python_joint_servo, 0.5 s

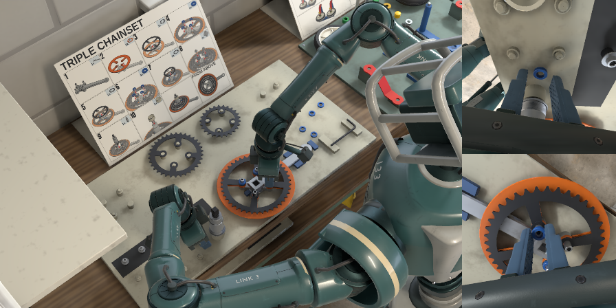R joints 108 -2 -119 92 -71 62 45, 393 60 58, 0 -1 -100, -63 78 -1, 17. L joints 103 63 -123 105 -72 64 -78, 406 276 32, -11 -27 -96, 94 -35 -1, 30. Torso joints 365. Base. Camera -178 693 1347, 43 -39 -81, -71 -70 -4
right.servo_j([1.877, -0.031, -2.074, 1.604, -1.239, 1.081, 0.786])
right.gripper.move(0.017)
left.servo_j([1.791, 1.096, -2.140, 1.830, -1.251, 1.115, -1.353])
left.gripper.move(0.030)
torso.move(0.365)
base.move(0.000, 0.000, 0.000)

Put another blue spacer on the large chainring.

right.servo_j([1.856, -0.039, -2.091, 1.597, -1.257, 1.062, 0.792])
right.gripper.move(0.000)
left.servo_j([1.779, 1.092, -2.141, 1.826, -1.256, 1.103, -1.355])
